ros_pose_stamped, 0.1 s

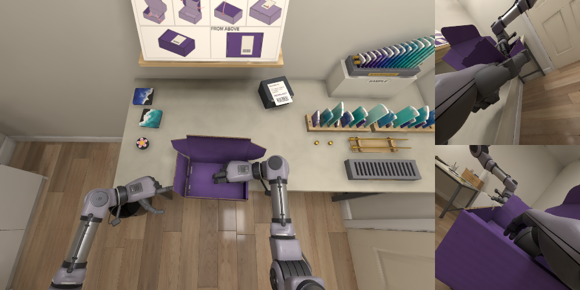R 371 -22 874, -1 52 -85, -3 85 52, 38, tips 16 24 119, 23 76 126, 5 76 125, -11 40 66, -27 38 59. L 327 225 857, 13 -34 -93, -33 87 -36, 8, tips 96 -70 64, 31 -146 94, 5 -40 64, -11 -38 58, -27 -36 55. Base. Head 0 69. Camera 216 0 1661, 36 0 -93, 0 -100 0
right_pose: {position: {x: 0.3708, y: -0.0224, z: 0.8736}, orientation: {x: 0.017, y: -0.962, z: -0.273, w: 0.001}}
right_gripper: {position: 0.0375}
right_thumb: {thumb_x: 0.0160, thumb_y: 0.0239, thumb_z: 0.1193}
right_index: {index_x: 0.0231, index_y: 0.0764, index_z: 0.1257}
right_middle: {middle_x: 0.0050, middle_y: 0.0764, middle_z: 0.1255}
right_ring: {ring_x: -0.0113, ring_y: 0.0400, ring_z: 0.0662}
right_little: {little_x: -0.0271, little_y: 0.0381, little_z: 0.0593}
left_pose: {position: {x: 0.3270, y: 0.2253, z: 0.8566}, orientation: {x: -0.179, y: 0.967, z: -0.180, w: 0.032}}
left_gripper: {position: 0.0077}
left_thumb: {thumb_x: 0.0962, thumb_y: -0.0702, thumb_z: 0.0636}
left_index: {index_x: 0.0306, index_y: -0.1458, index_z: 0.0941}
left_middle: {middle_x: 0.0050, middle_y: -0.0400, middle_z: 0.0641}
left_ring: {ring_x: -0.0113, ring_y: -0.0379, ring_z: 0.0585}
left_little: {little_x: -0.0269, little_y: -0.0364, little_z: 0.0545}
base: {forward: 0.0000, left: 0.0000, turn_left: 0.000}
head: {pan: -0.001, tilt: 1.201}

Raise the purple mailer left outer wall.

right_pose: {position: {x: 0.3654, y: -0.0219, z: 0.8663}, orientation: {x: 0.016, y: -0.961, z: -0.274, w: 0.005}}
right_gripper: {position: 0.0552}
right_thumb: {thumb_x: 0.0181, thumb_y: 0.0069, thumb_z: 0.1224}
right_index: {index_x: 0.0233, index_y: 0.0766, index_z: 0.1257}
right_middle: {middle_x: 0.0050, middle_y: 0.0765, middle_z: 0.1259}
right_ring: {ring_x: -0.0113, ring_y: 0.0400, ring_z: 0.0663}
right_little: {little_x: -0.0272, little_y: 0.0380, little_z: 0.0593}
left_pose: {position: {x: 0.3425, y: 0.2730, z: 0.8507}, orientation: {x: -0.128, y: 0.974, z: -0.186, w: 0.022}}
left_gripper: {position: 0.0090}
left_thumb: {thumb_x: 0.0963, thumb_y: -0.0702, thumb_z: 0.0635}
left_index: {index_x: 0.0306, index_y: -0.1498, index_z: 0.0881}
left_middle: {middle_x: 0.0050, middle_y: -0.0400, middle_z: 0.0640}
left_ring: {ring_x: -0.0111, ring_y: -0.0380, ring_z: 0.0584}
left_little: {little_x: -0.0270, little_y: -0.0362, little_z: 0.0539}
base: {forward: 0.0000, left: 0.0001, turn_left: 0.000}
